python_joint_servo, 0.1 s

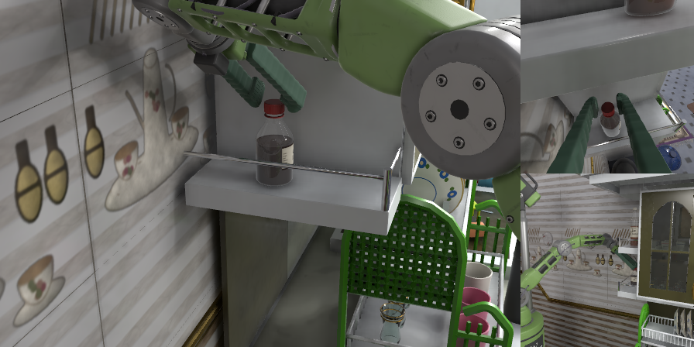R joints -64 43 47 -52 74 78, 635 596 146, 80 -9 -59, -11 -99 0, 45. Torso joints 221. Camera -291 288 432, 87 31 -39, 33 -94 -1
arm.servo_j([-1.110, 0.750, 0.814, -0.905, 1.295, 1.355])
arm.gripper.move(0.045)
torso.move(0.221)

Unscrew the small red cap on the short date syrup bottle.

arm.servo_j([-1.116, 0.791, 0.741, -0.908, 1.353, 1.361])
arm.gripper.move(0.021)
